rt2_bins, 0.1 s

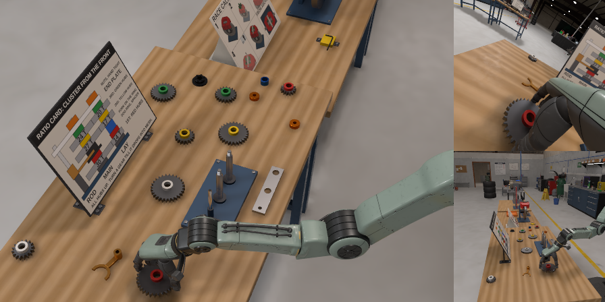R 796 202 39, 2 10 -99, 98 -21 0, 69, tips 19 -4 150, 19 114 151, 8 54 76, -13 51 68. Base. Camera 395 951 1464, 18 -64 -75, -96 -27 0

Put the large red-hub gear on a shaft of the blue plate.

0 126 120 136 128 128 122 135 128 128 128 128 128 128 128 128 128 128 128 128 128 128 128
